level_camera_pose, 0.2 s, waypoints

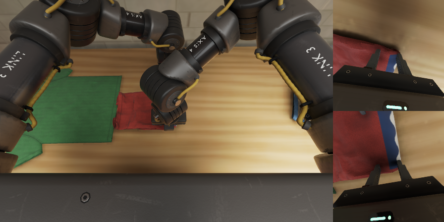R 7 552 263, 0 97 24, 100 0 2, 46. L 5 553 401, 0 99 -10, 100 0 2, 45. Base. Head 0 60. Camera 578, 0 87 50, 100 0 0
R502638316500597524600500502046 L501638350500599490600500502045 B500500500 E500500

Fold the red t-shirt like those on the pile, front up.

R501638316499597524600500502041 L501638350500599490600500502040 E499500
